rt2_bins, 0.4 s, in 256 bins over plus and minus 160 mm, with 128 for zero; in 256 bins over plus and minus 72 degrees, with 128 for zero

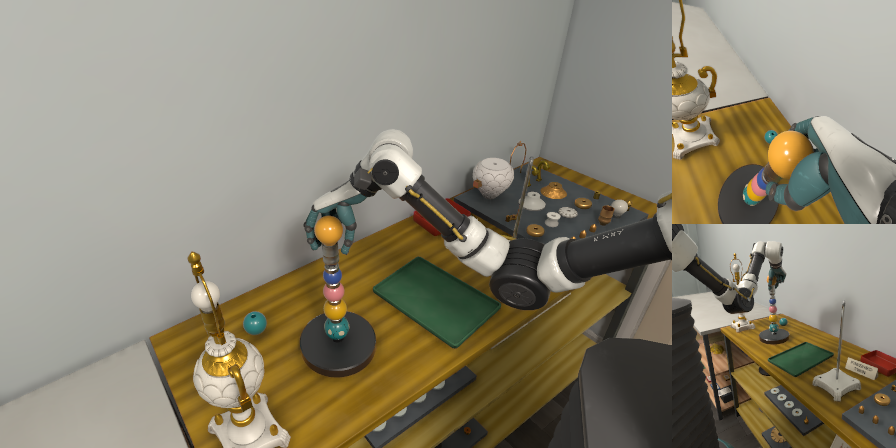R 584 -275 305, 0 26 -97, 100 -2 0, 46, tips 15 16 124, 24 77 125, 6 76 125, -10 41 61, -22 40 55. Base. Camera 302 373 855, 31 -75 -58, -94 -34 -6

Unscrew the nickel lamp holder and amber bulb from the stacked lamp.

0 128 128 128 128 128 52 134 128 128 128 128 128 128 129 128 128 128 128 129 128 128 129 128 128 128
